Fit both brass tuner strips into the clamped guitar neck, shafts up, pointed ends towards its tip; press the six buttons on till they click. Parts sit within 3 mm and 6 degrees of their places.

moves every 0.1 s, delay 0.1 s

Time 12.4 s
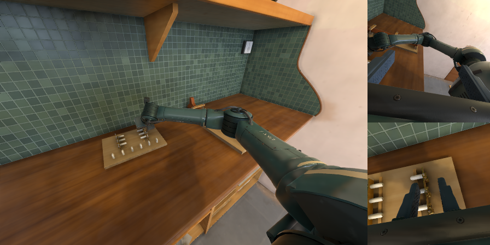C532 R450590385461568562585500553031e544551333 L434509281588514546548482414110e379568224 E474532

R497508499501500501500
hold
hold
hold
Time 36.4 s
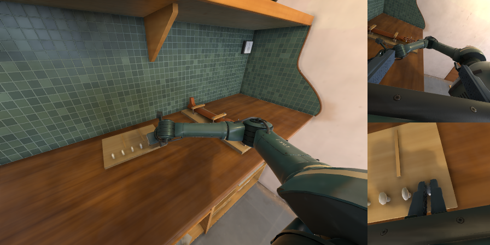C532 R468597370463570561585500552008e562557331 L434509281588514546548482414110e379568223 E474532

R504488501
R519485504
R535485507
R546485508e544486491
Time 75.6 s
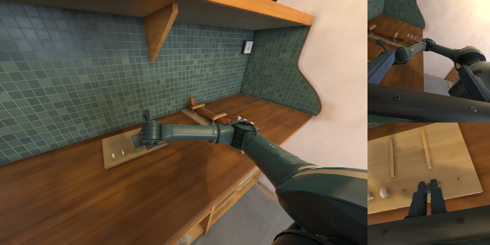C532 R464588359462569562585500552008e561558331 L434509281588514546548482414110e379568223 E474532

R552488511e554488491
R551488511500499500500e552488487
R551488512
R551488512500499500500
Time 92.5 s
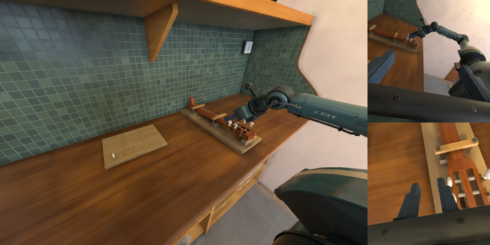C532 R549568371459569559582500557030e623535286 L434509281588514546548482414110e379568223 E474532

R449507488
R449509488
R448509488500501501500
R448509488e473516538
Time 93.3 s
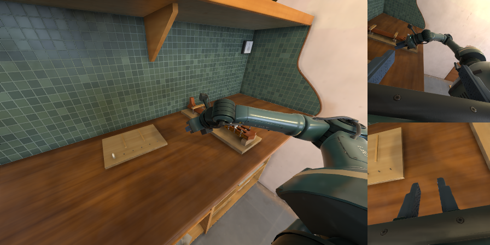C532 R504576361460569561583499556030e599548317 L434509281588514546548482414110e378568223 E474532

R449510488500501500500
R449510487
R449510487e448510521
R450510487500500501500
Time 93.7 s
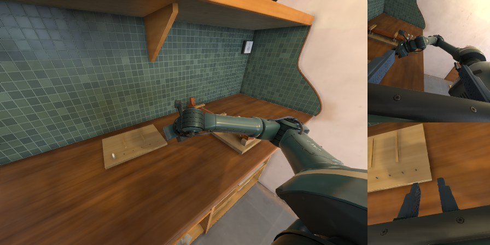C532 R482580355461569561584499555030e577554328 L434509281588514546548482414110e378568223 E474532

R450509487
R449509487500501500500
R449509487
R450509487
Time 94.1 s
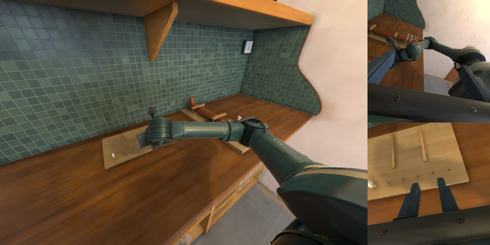C532 R460584350461569561584500554030e553558332 L434508281588514546548482414110e378568224 E474532

R450510487
R449509487
R451508488501500501500
R456508489
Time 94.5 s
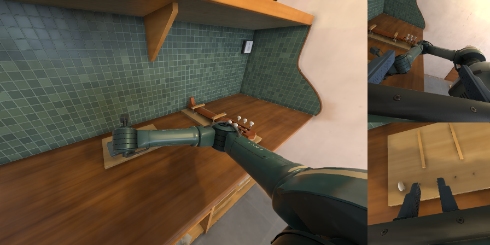C532 R438588345461569562585500553030e531560328 L434508281588514546548482414110e379568224 E474532

R465506491e467494490
R477504494500500500500e479487495
R488502497e489488498
hold
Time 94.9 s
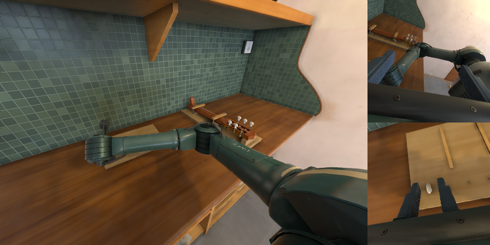C532 R427590342462568562585499553030e520557325 L434509281588514546548482414110e379568223 E474532

hold
hold
hold
R499503501
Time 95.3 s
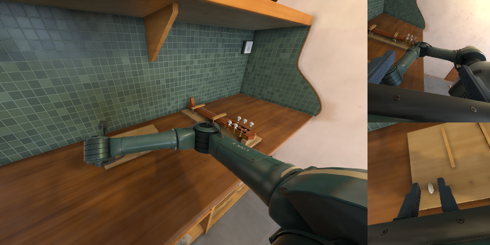C532 R427591342461568562585500553030e520557325 L434509281588514546548482414110e379568223 E474532

R499507502
R498512504
R498515505500501500500
R498513503
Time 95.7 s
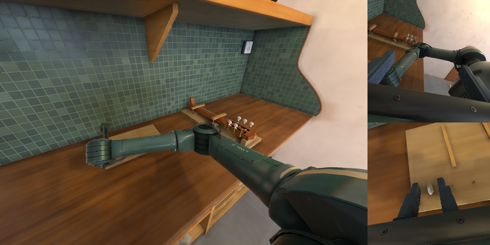C532 R426595343462569562585500553030e520559324 L434509281588514546548482414110e379568223 E474532

R499509502
hold
hold
hold
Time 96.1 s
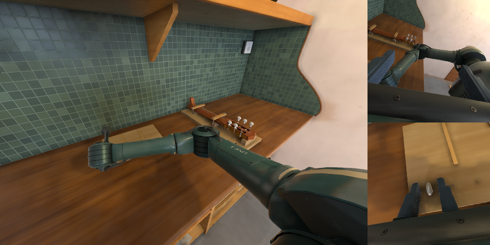C532 R426598344462569562585500552030e519560324 L434509281588514546548482414110e379568223 E474532

R500500500500500500470
hold
hold
hold
hold
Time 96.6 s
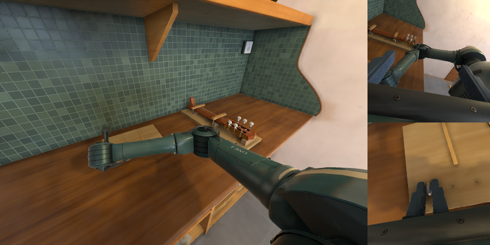C532 R426598344462569562585500552009e520560324 L434509281588514546548482414110e379568223 E474532

hold
R500497500
R501491501
R511486502
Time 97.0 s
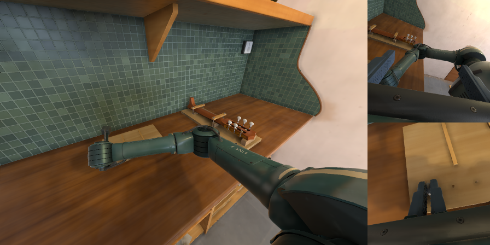C532 R426596344462569562585500552008e520560324 L434509281588514546548482414110e379568223 E474532

R527485504
R541486506
R549487508
R552488508
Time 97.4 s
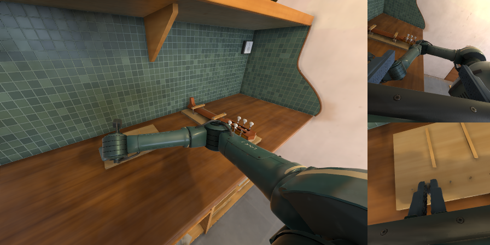C532 R442590346462568562585500553008e535558330 L434509281588514546548482414110e379568223 E474532

R553490508
R554490508499499500500e555492505
R554491508e557490501
R554490508
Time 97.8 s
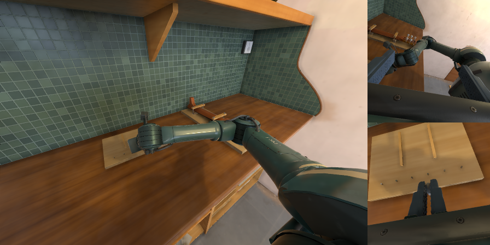C532 R465585349461568561585500553008e558554332 L434509281588514546548482414110e379568223 E474532

R554490508
R554491508500499499500
R553491508
R554491508500499500500
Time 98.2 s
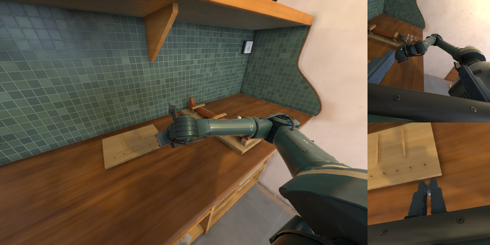C532 R488580352460569561584500554008e584551326 L434509281588514546548482414110e379568223 E474532

R554491508
R553491508
R554491508
R554490508500499500500
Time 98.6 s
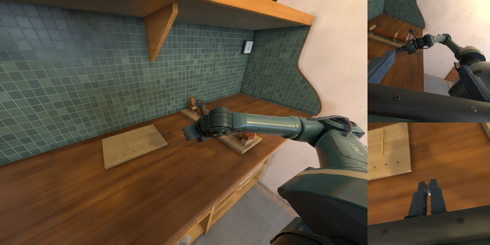C532 R511576356460568561584500555008e607545310 L434509281588514546548482414110e379568223 E474532

R554491508
R554491508
R554492508499499499500
R555493508e522488453
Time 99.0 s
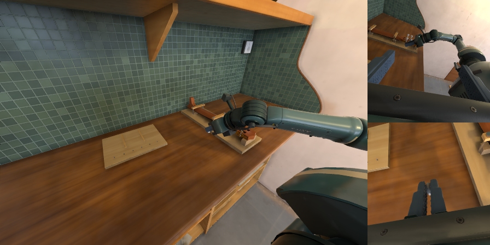C532 R535572359459569560583500556008e622537289 L434509281588514546548482414110e379568223 E474532

R554495507
R552497507
R548501506
R539502505
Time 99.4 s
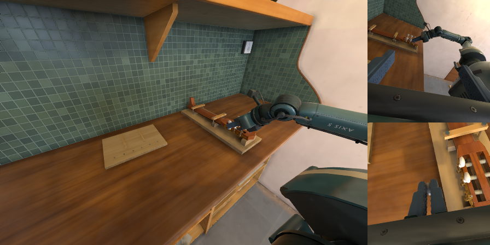C532 R557571362459569560583500556008e627533272 L434509281588514546548482414110e379568223 E474532

R526502504
R514501502
hold
R501500500
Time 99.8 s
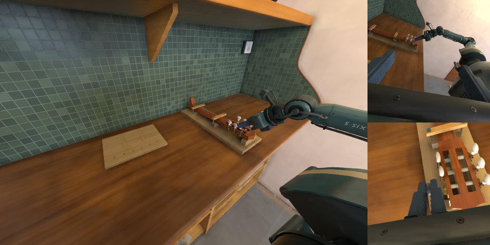C532 R565571363459569560583500556008e628533267 L434509281588514546548482414110e379568223 E474532

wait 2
R504501505
R509503510
R511505512
R511506510
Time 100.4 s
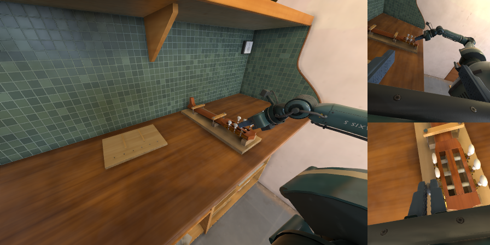C532 R567572366459569560583500556008e628533269 L434509281588514546548482414110e379568223 E474532

R507506506
R502507501
R500508500
R500508500
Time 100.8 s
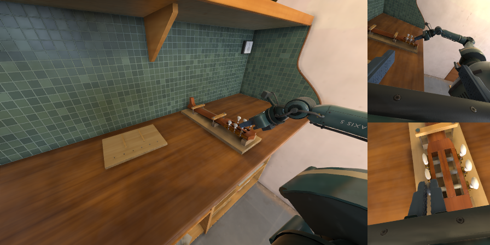C532 R570575368459569560583500556008e628533270 L434509281588514546548482414110e379568223 E474532

R500508500e500504501
R500508500
R500505500
hold
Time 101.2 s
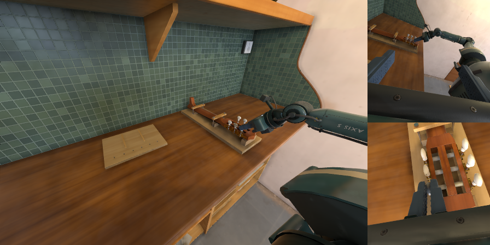C532 R570578368459568560583500556008e628534270 L434509281588514546548482414110e378568223 E474532

hold
R499506501
R499510502
R499514503
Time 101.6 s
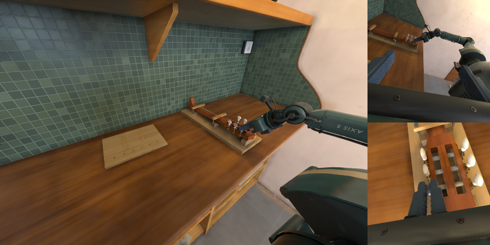C532 R569578368459568561583500556008e628534270 L434509281588514546548482414110e379568224 E474532

R499518504
R499519504
R499517504
R500511503
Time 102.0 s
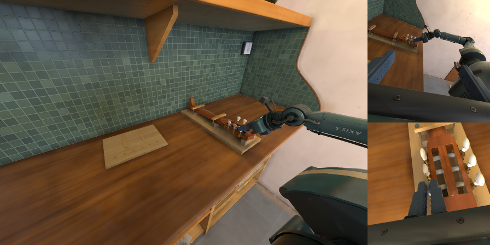C531 R569579369459566562583499556008e628534271 L434509281588514546548482414110e379569224 E474532

R501505502
R501500502
R501497501
R501496501500500499500
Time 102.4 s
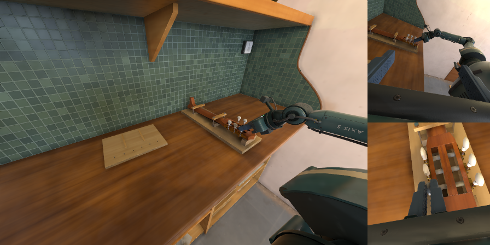C532 R569578368459568560583500556008e628533270 L434509281588514546548482414110e379568223 E474532

hold
hold
R501498500501500500510
R501498500501500500509
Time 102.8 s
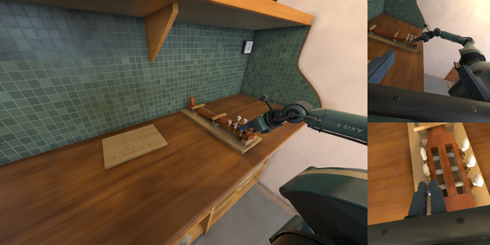C532 R569578368459569560583500556009e628533270 L434509281588514546548482414110e379568223 E474532

R500499500
hold
R499500500500500500523
R500497499
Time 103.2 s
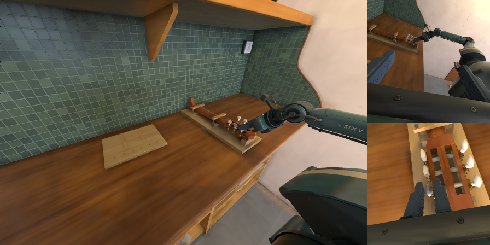C532 R570577368459568560583500556017e628533270 L434509281588514546548482414110e379568223 E474532

R500492499500500500540
R501485499500500500532
R502478498
R504471494
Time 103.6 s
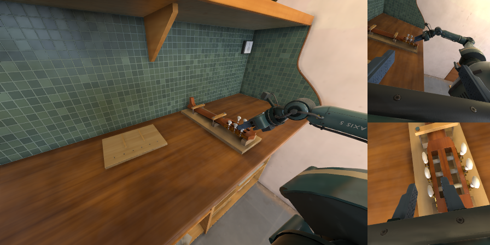C532 R570573368459568560583500556050e628533269 L434509281588514546548482414110e379568223 E474532

R507469489
R509470487e502503487
R509471487
R507478490
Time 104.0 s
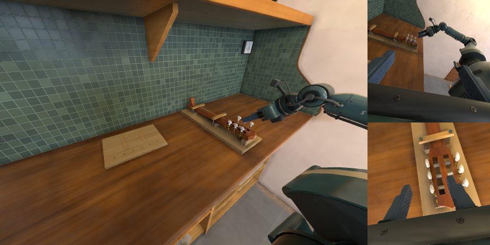C532 R573559363459568560583500556060e629534264 L434509281588514546548482414110e379568223 E474532

R505486493
R502493497
R500497499
hold
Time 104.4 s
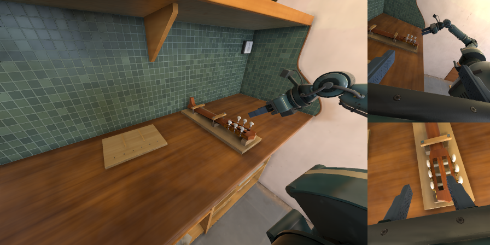C532 R575554361459569560583499556060e629534262 L434509281588514546548482414110e379568223 E474532

hold
hold
hold
hold
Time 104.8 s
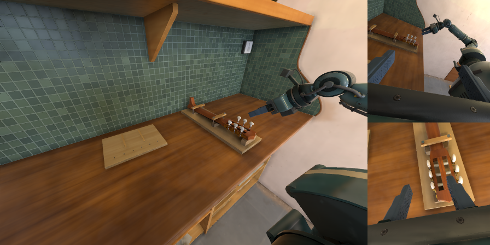C532 R575554360459569560582500557060e629534262 L434509281588514546548482414110e379568223 E474532

hold
hold
hold
hold
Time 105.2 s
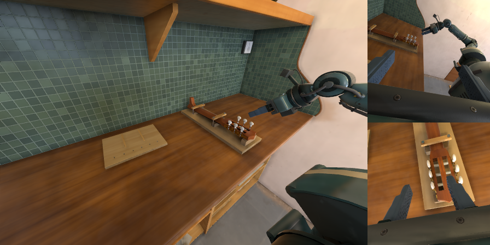C532 R575554360459569560582500557060e629534262 L434509281588514546548482414110e379568223 E474532

done
